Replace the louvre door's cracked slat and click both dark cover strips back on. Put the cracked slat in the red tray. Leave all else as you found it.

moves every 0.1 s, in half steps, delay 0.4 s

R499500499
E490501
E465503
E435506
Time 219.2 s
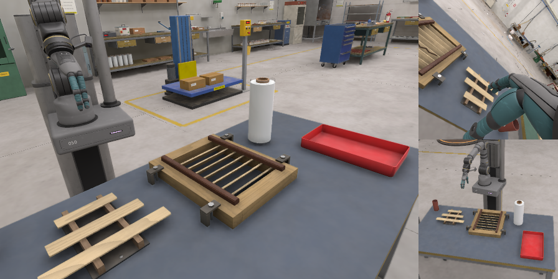C526 R419543404500600500555500416081t513490603i518589604m503590605e363484491

E414508
E414508
E437506
hold
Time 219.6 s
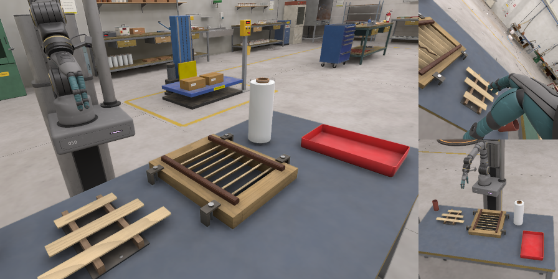C526 R419543404500600500555500416081t513490603i518589604m503590605e363484491

R501500498
hold
hold
hold
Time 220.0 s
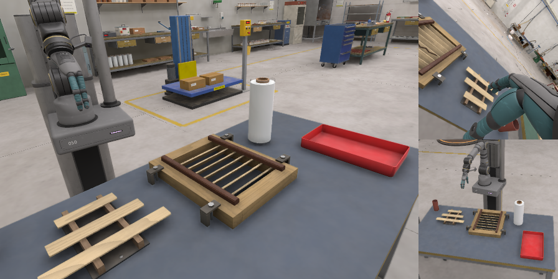C526 R419543404500600500555500416081t513490603i518589604m503590605e363484491

hold
hold
hold
Ri501500500
Rm501500500
Ri502500500m502500500
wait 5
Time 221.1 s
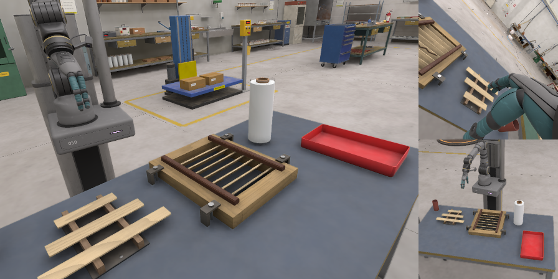C526 R419543404500600500555500416081t513490603i520589604m505590605e363484491

B503503501
B509508504
B516516507
B524524511
B531531514
B537537517
B541541518
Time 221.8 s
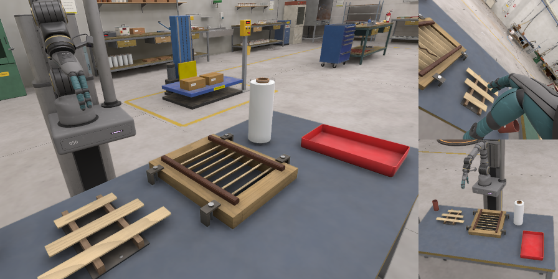C526 R421543403500600500555500417081t513490603i520589604m505590605e366484490

B544544520
B546547521
B547548521
B546547521
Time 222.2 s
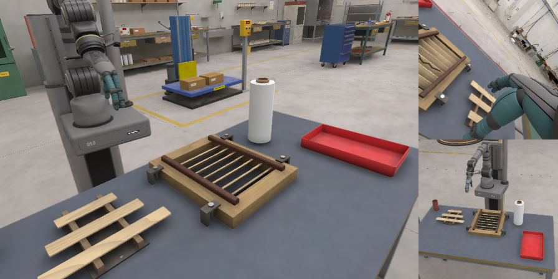C526 R443543402500600500558500419081t513490603i520589604m505590605e384484487

B544544520
B541541518
B537536516
B531531514
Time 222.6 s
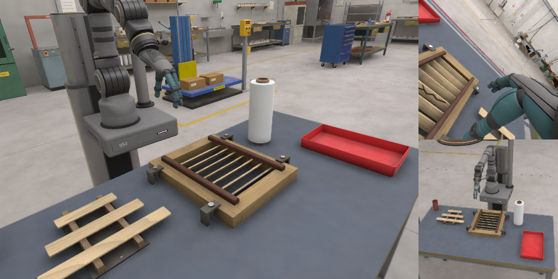C526 R477543403500600500563500423081t513490603i520589604m505590605e412484484

B524524511
B516516508
B509509504
hold
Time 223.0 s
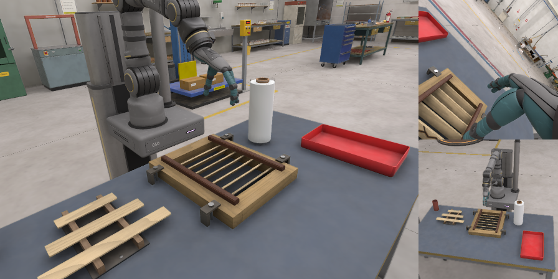C526 R508543405500600500568500426081t513490603i520589604m505590605e438484482

hold
hold
R501508503500490500500t500504501i500493501m500495500
R500518507500478500500
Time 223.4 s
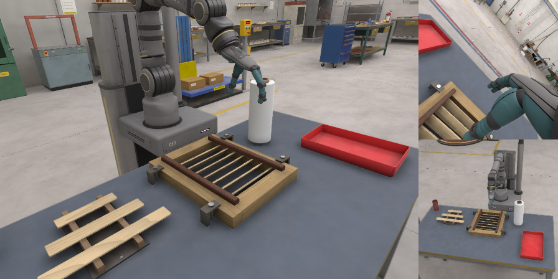C526 R521543406500600500569500428081t513490603i520589604m505590605e449484481

R501530513500466500500t500505501m500495500
R502536516500460500500t500505501m500499500
R502538516500456500500t500514502i500495501m500495500
R500540517500454500500t500502500i500499500m500499500
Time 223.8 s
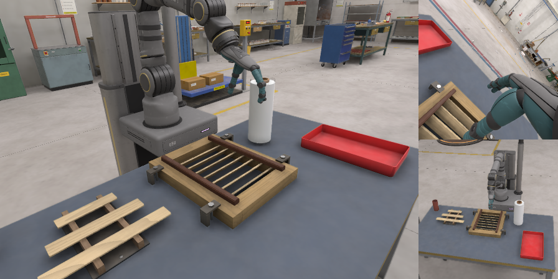C526 R520543406500600500570500429081t513490604i520587605m505588605e449484481

R500540517500452500500t500509501i500495501m500495500
R502540518500452500500t500495499i500503500m501500500
R500538517500452500500m500501500
R500540517500454500500i500503499m500501500
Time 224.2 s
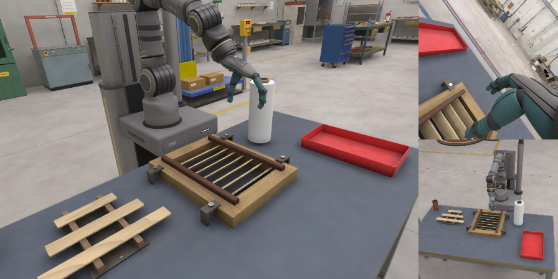C526 R520549409500600500584500447071t513498605i520581606m505584605e449484480

R500540517500454500500
R500540517500452500500
R500540517500452500500
R502538516500452500500
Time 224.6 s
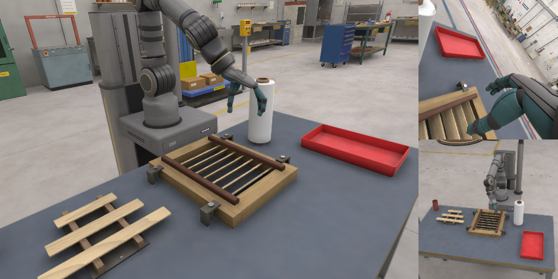C526 R521556412500600500596500473069t513500605i520581606m506581605e452484477

R503540517500454500500
R502540518500454500500
R502540518501454498500
R500538517502454501500
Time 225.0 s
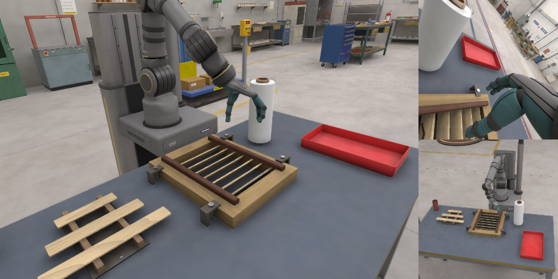C526 R521563416500600500600500502072t513497605i520582605m505582605e457484473

R500538517502454501500
R500540517500454500500
R500538517501454498500
R500536517500456500500
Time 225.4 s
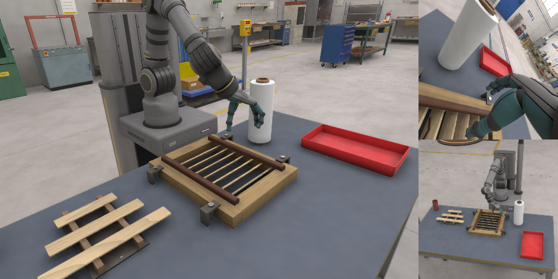C526 R521570419500600500595500530072t513497605i520582605m505582605e462486468

R501530513500464500500
R500522510500474500500
R499512504
R499504502500494500500
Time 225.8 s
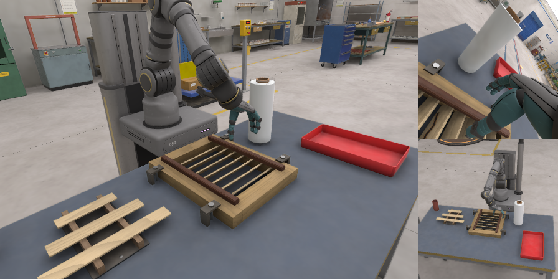C526 R521577422500600500583500555072t513497605i520582605m505582605e468489462

hold
hold
hold
hold
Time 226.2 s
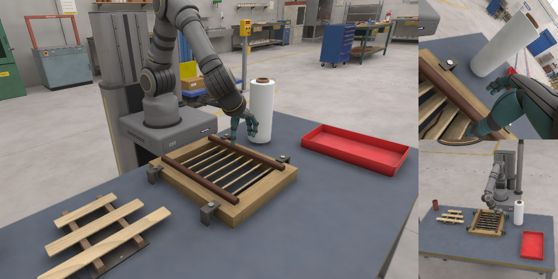C526 R521582424500600500572500569072t513497605i520582605m505582605e472491459

hold
R501500498
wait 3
R501514498t500502500i500497500m500497500
R499530497t500507500i500491500m500492500
R499542497t500511500i500488500m500488500
R499542497t500510500i500488500m500488500
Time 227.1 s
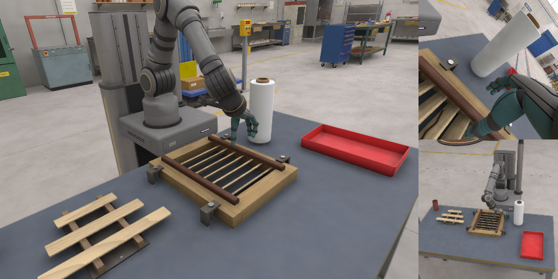C526 R522582424500600500572500570072t513497605i520582605m505582605e472491459

R501534498t500510500i500488500m500488500
R501522498t500510500i500488500m500488500
R500512500t500509500i500488500m500488500
Rt500510500i500488500m500488500
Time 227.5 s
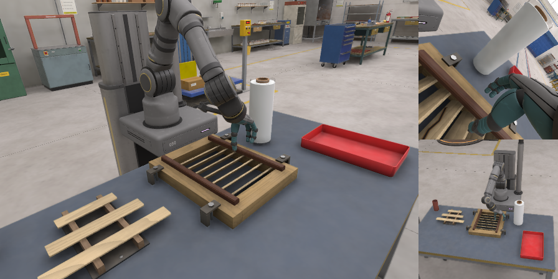C526 R522587424500600500572500570054t513505605i520572605m505572605e474492457

Rt500511500i500489500m500489500
Rt500512500i500494500m500494500
Rt500504499i500498499m500498499
Rt501511496i499494497m500495497
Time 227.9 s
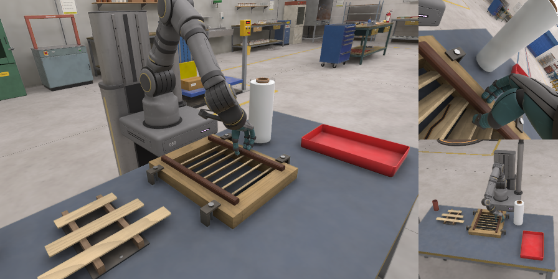C526 R522591424500600500572500570028t513516605i520557605m505558606e475494455

R501496498t502521491i498488495m499489494
R501492498t503528487i497485494m499486493
R500488500i497485494
R500484500t503529487i497483494m499485493
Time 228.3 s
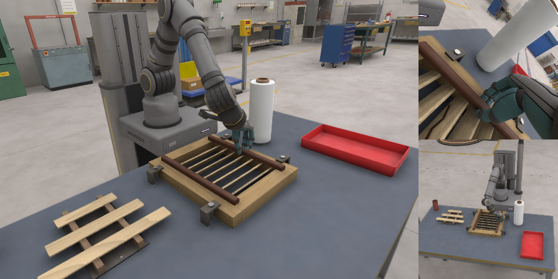C526 R522591424500600500572500570014t513524605i520551605m506551605e475494455

R500484500t503528487i497483493
R498484499
R498480499t502527488i496485494m496487494
R498480499t502525489i497487494m496488494
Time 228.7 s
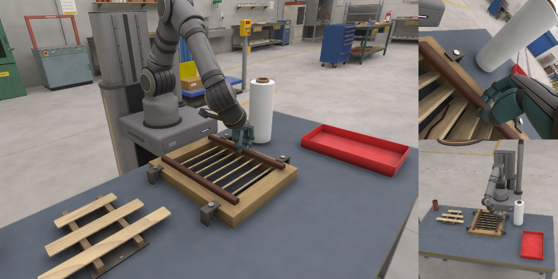C526 R522590424500600500572500570011t513526604i520550605m506550605e475494455

R501480498t503523490i497488495
R501482498t503521492m498489495
Ri498489496
hold
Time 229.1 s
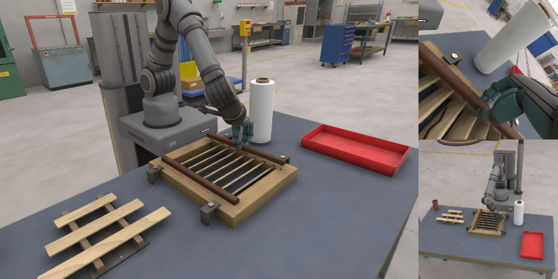C526 R522587424500600500572500570011t513526604i521549605m507549605e474492457

Rt503522491i498488495
hold
hold
R516500516502500501500t502519493i499490496m498491495
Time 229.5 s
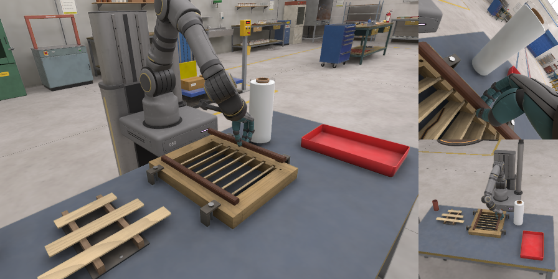C526 R522584424500600500572500570011t513525604i520549605m507549605e473492458

R532500531t502516495i499491497m498492496
R541502543t502515495i499492497m498493496
R541506543502500501500t501513496i499493497m499494497
R530512530i499493498m500495498
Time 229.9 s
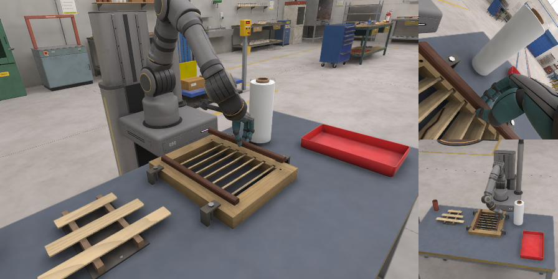C526 R522584424500600500572500570011t513525604i519549605m507549605e473492458

R521516519t501512497
R509518508i499494498
R503516502t501511497
R500512500
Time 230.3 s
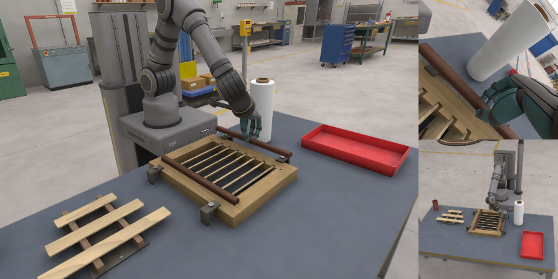C526 R528585430499600501572500570012t513525604i520549605m505549605e474491459

Rm499495498
hold
Ri499495498
hold
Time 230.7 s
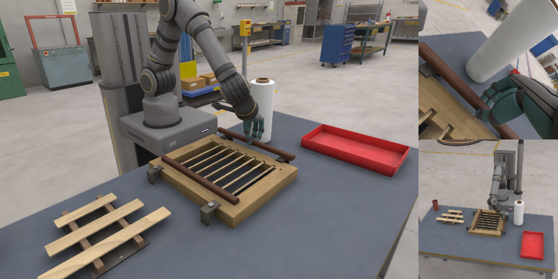C526 R531588433499600501572500570012t513524604i520549605m506549605e476492459

Rt501508498i499496499m500497499
Rt500503500i500499500m500499500
R500498500t500499500i500501500m500501500
Rt500499500i500501500m500501500
Rt500498500i500502500m500502500
Rt500498500i500502500m500503500
R499496497t500495500i500507500m500507500
R499478497t500490500i500513500m500512500
R498460496t500486500i500517500m500516500
R487452487t500483500i500518500m500518500
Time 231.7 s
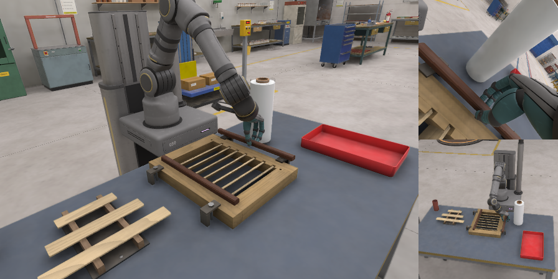C526 R531589433499600501572500570016t512522605i520551606m505551605e476493459

R474456475t500482500i500518500m500518500
R451474452t500488500i500513500m500513500
R432492432500500500500t500495499
R418504418
